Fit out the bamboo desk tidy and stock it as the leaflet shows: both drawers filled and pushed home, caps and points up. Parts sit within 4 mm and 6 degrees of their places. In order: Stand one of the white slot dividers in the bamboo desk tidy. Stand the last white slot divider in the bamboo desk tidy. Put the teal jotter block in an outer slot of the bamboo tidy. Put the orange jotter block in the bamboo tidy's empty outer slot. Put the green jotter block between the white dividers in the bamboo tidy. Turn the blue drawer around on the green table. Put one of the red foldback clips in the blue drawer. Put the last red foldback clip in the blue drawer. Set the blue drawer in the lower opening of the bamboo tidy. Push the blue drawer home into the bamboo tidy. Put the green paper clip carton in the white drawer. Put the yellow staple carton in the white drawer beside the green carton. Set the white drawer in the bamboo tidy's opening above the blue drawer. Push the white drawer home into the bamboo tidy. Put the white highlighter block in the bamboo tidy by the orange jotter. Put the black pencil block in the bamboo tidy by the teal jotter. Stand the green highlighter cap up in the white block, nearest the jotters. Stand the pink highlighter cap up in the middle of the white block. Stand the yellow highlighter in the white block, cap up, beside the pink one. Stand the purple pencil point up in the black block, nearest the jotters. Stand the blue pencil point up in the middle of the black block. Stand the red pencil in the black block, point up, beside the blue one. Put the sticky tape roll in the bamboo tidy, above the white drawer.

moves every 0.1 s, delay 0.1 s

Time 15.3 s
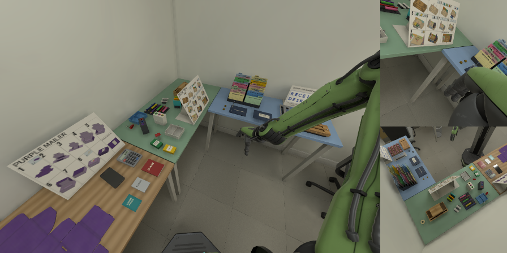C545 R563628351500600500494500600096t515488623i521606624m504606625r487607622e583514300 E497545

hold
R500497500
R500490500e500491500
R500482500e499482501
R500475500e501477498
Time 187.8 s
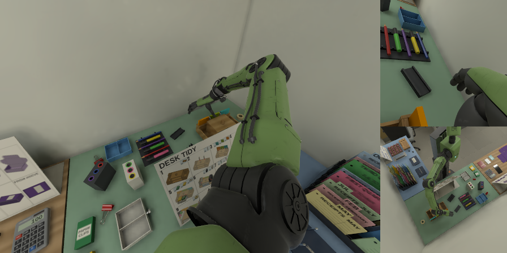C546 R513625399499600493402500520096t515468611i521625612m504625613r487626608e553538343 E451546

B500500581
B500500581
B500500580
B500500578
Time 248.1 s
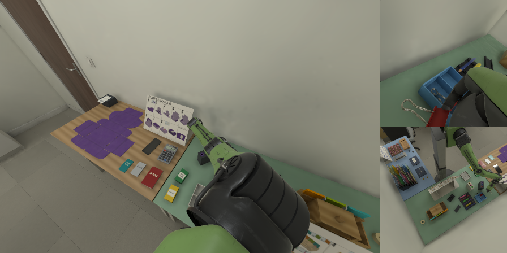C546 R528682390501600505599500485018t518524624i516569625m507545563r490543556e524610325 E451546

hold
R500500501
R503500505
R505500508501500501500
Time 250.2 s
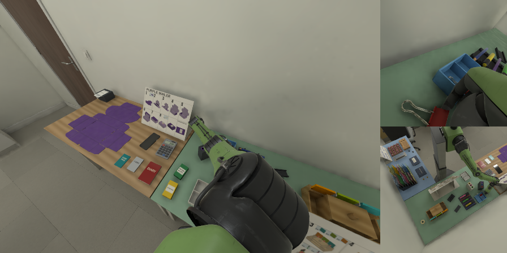C546 R530682393500600506599501485018t516523624i516569625m507545563r490543556e524608327 E451546

Rt503524493i502478493
Rt501512498i500489498
Rt500499500i501500500
Rt500498500i501502500
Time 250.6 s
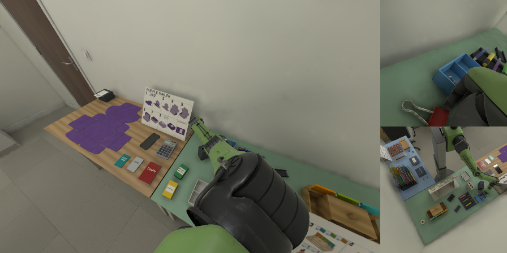C546 R530682393500600506599501485018t517523624i515569625m507545563r490543556e524609327 E451546

Rt500498500i501503500
Rt500497500i500503500
Rt500492500i500509500m500499503r500499503
R500500500t499492500i499509500m500500506r500499505
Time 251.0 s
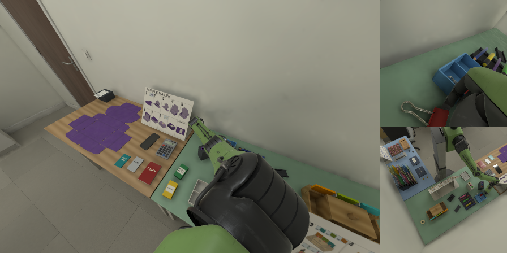C546 R530682393500600506599501485023t516520624i516572625m507545563r490543556e524609327 E451546

Rm500500507r500499505
Rt499498500i499502500m500500506r500499506
Rm500500505r500499505
Rm500499504r500499504
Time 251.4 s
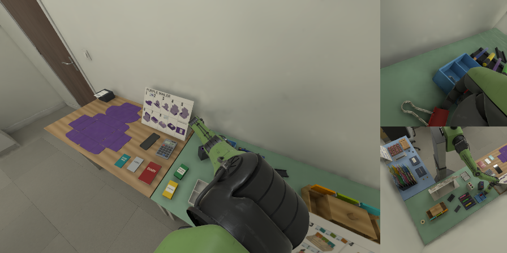C546 R530682393500600506599501485035t516513624i515581625m507544570r490542562e524608327 E451546

hold
hold
Rr500500501
R500495500e500495500
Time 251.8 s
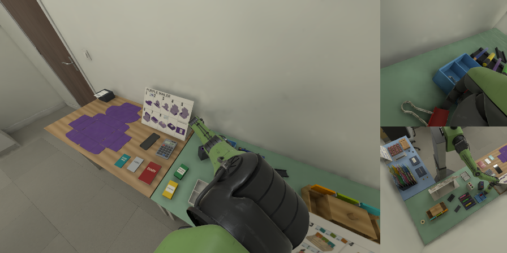C546 R530682393500600506599501485034t515513624i515580625m507543574r490541565e524608327 E451546

R500488500e500488500
R500481500e500482500
R500476499e501480500
R500473499e502478500
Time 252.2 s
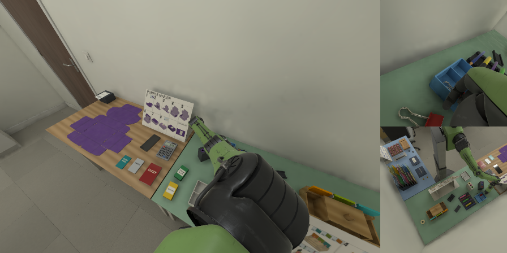C546 R530682393500600506599501485034t515513624i515580625m507543574r490541566e524610327 E451546

R500475499e501478500
R500477499e500478500
R500477499e500478500
R500477499e500478500
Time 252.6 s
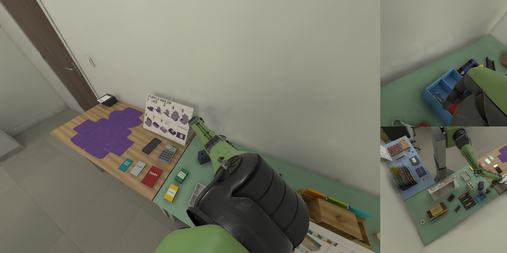C546 R530681393501600506599500485034t515513624i515580625m507543574r490541566e525609327 E451546

R500478499e500478500
R500480499e499478500
R500485500e497479501
R500492500e498488501
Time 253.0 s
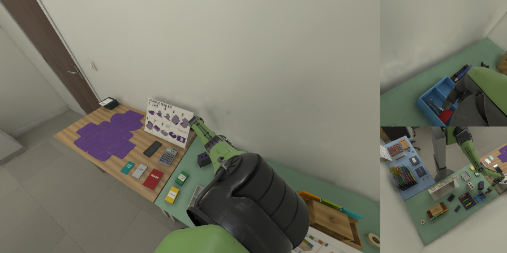C546 R530682393500600506599500485034t515513624i515580625m507543574r490541566e524610327 E451546

hold
hold
hold
hold
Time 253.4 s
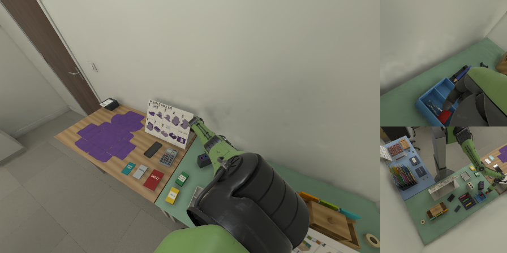C546 R530682393500600506599501485034t515513624i515580625m507543574r490541566e524608327 E451546

hold
Rt500499500i500503500
Rt499493501i499510501
Rt500484500i500518500
Rt500479499i500520499
Rt500482498i500515498
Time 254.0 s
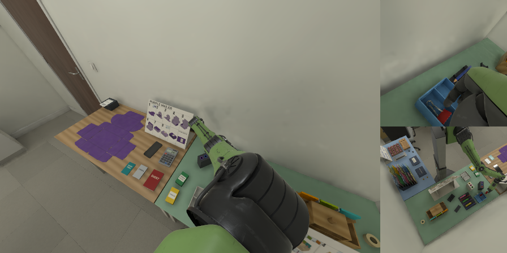C546 R530682393500600506599501485041t515509625i515587626m507543574r490541566e524608327 E451546

Ri500508498
Rt500496499
hold
Rt500501500i500498500
R495502503502495501500t500510501i500490501
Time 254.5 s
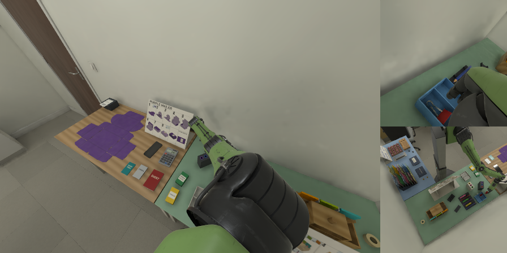C546 R530682393500600506599501485071t515488623i515604624m507543574r490541566e524608327 E451546

R487504508506488504500t500511501i500488501
R475504511510479506500t500513500i500490500
R463502511514471509500t500512494i500491491
R455498506516467510500t500513487i500489485
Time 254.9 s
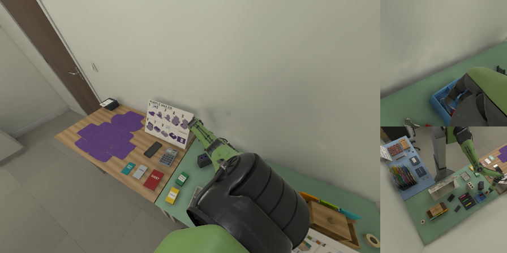C546 R524683396493599514600506503053t515499624i515591626m507543574r490541566e528612322 E451546

R452493500516465511500t500512484i501489483
R452488493516466511500t501510487i502490489
R452483487517466511500t502513493i502490496
R455477481517466511500i501494499
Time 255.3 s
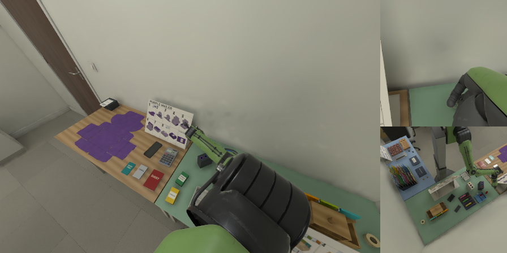C546 R506681398471592526587514548032t516514611i516578610m507543574r490541566e540619311 E451546

R459472476518466511500t500504499i500495500
R466469472518466510500i500497500
R471467469518466508500
R478466469518465506500t500500501
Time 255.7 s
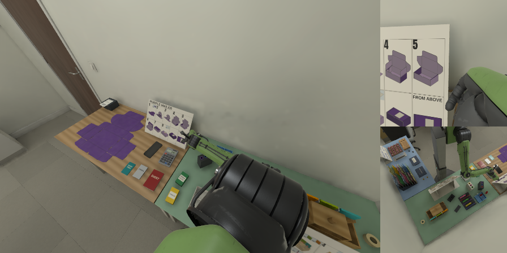C546 R485668388441577525544505590018t517523606i517569608m507543574r490541566e555618303 E451546

R486467470518465504500t500501500i500498499
R495470474518465501500t501500500i500499500
R503472479518465499500t500502499i500498499
R513476488518465495500t500501500i500501500
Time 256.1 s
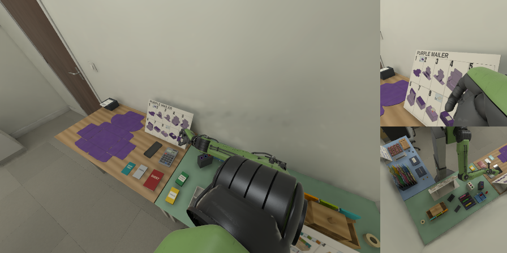C546 R478655376429569512501483599017t517524606i517567607m507543574r490541566e571607303 E451546

R521480498518467491500
R530484510518469486500t500501501i500501501
R539486520518471483500t500501500
R545488527516474480500
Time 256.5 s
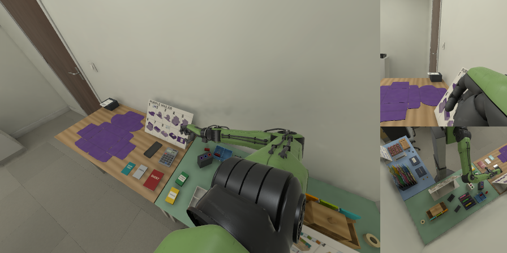C546 R484645372435576496451462578016t517525606i517568607m507543574r490541566e579583317 E451546

R548490531514478479500
R549491534513482478500
R549491535512485478500
R548489536512486478500
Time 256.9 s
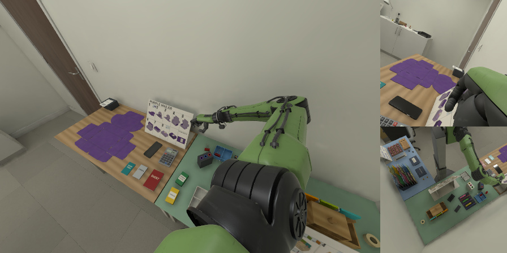C546 R505641384462593497416467544015t517526606i517568608m507543574r490541566e574559330 E451546

R546487538512487478500
R536488532510490481500
R524490523507493486500
R513494513504496492500
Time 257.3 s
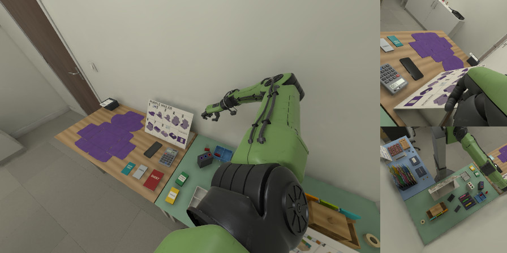C546 R528636401495599511402493519015t517526606i517568608m507543574r490541566e565547337 E451546

R505497505
R502499501500500499500
hold
hold
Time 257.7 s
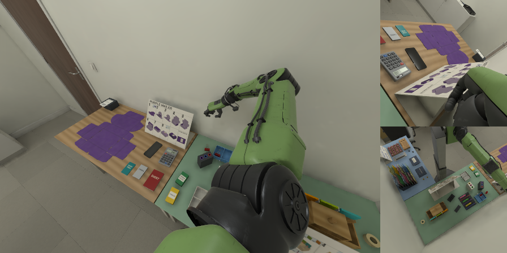C546 R532634405502599514401500515015t517526606i517568608m507543574r490541566e562546339 E451546

R499502500
R499505500
R500509500e500509500
R500513500e500513500
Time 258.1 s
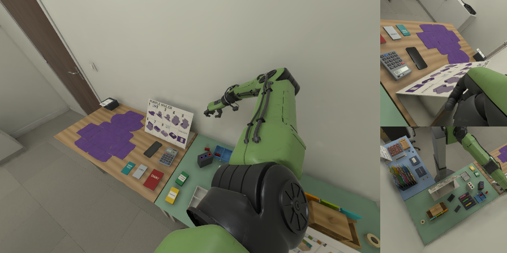C546 R532634405502599514401500515015t517526606i517568608m507543574r490541566e562545339 E451546

R500518500e500517500
R500521500e500521500
R500524500e501522500
R500527500e501523499
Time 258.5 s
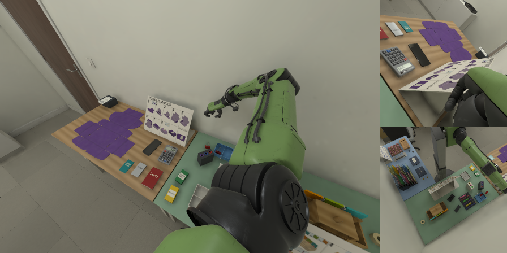C546 R532634405502599514401500515015t517526606i517568608m507543574r490541566e562544339 E451546

R500526500e501522500
R500524501e500522500
R499524501e500522500
R499523501e500522500
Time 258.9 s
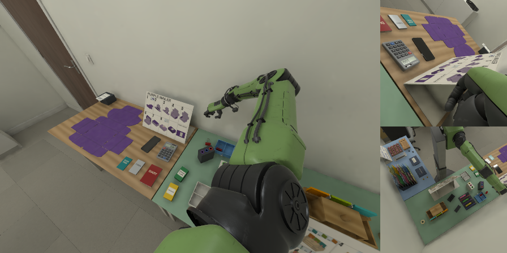C546 R532636405503599514401500516015t517526606i517568608m507543574r490541566e562545339 E451546

R500522502e500522500
R500522502e500522500
R500523501e500522500
R500523501e500522500
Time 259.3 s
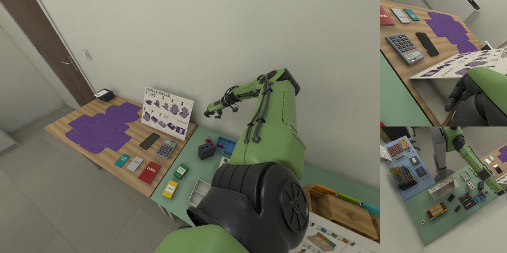C546 R532635405503599514401500516015t517526606i517568608m507543574r490541566e562546339 E451546

R500523501e500522500
R499523501e500522500
R499523501e500522500
R500524501e500522500
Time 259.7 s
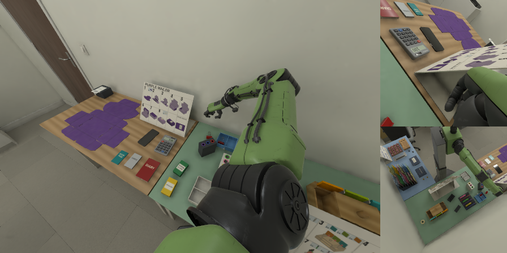C546 R532636405503599514401500516015t517526606i517568608m507543574r490541566e562545339 E451546

R500523501e500522500
R500524501e500522500
R500522502e500522500
R500523501e500522500
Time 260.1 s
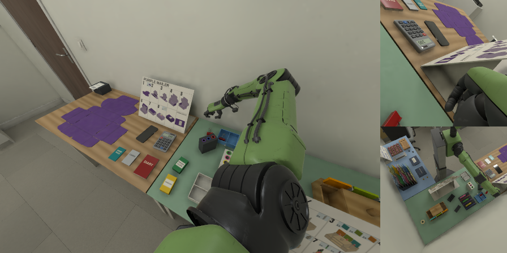C546 R532636405503599514401500516015t517526606i517568608m507543574r490541566e562546339 E451546

R499523501e500522500
R499523501e500522500
R500523501e500522500
R500522501e500522500
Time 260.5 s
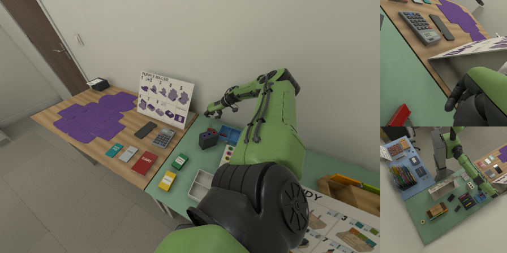C546 R532636405503599514401500516015t517526606i517568608m507543574r490541566e562545339 E451546

R500519501e499521500
R499515501e499519501
R499511501e499513500
R500506500
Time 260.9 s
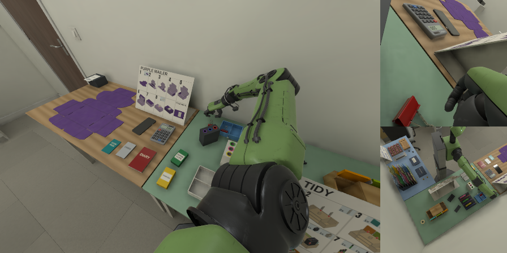C546 R532634405502599514401500515015t517526606i517568608m507543574r490541566e562545339 E451546

hold
hold
hold
hold
R498501500
